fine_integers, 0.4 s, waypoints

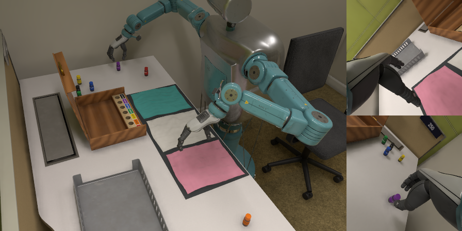R 480 -502 84, 0 0 -100, 100 -8 0, 41, tips 15 18 124, 21 75 126, 4 75 125. L 447 350 201, 0 0 -100, -100 0 0, 96, tips 15 12 123, 21 -106 124, 4 -106 125. Base. Camera 865 978 955, -35 -68 -65, -91 42 5
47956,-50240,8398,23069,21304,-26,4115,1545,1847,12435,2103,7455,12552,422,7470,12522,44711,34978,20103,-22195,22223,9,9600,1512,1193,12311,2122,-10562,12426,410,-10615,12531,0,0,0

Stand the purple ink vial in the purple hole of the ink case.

48075,-50453,5422,23094,21355,68,2304,1548,2814,12335,2102,6764,12450,423,7053,12469,44752,34971,20099,-22197,22224,13,9600,1511,1193,12311,2123,-10562,12426,411,-10615,12531,-4,3,-1
